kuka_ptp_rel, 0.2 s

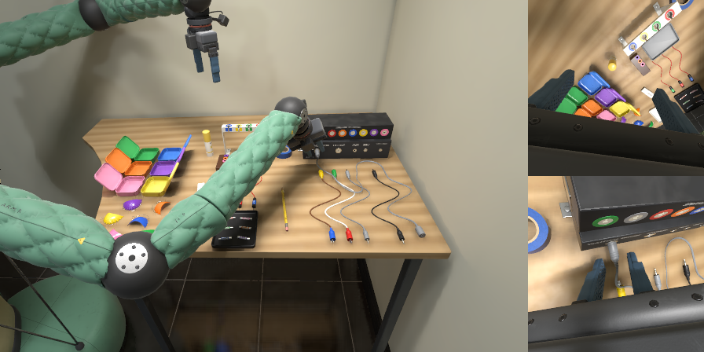R joints 58 43 -46 79 56 -68 144, 1026 -409 62, 57 13 -81, 72 -55 42, 32. L joints 100 12 -86 81 99 -97 70, 814 -141 285, 0 0 -100, 0 -100 0, 110. Torso joints 567. Camera 473 -1018 573, 41 69 -60, 84 -54 -5

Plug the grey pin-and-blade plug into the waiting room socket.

R: PTP_REL {A1 0.44, A2 2.17, A3 1.84, A4 1.96, A5 3.42, A6 -3.59, A7 -0.19}
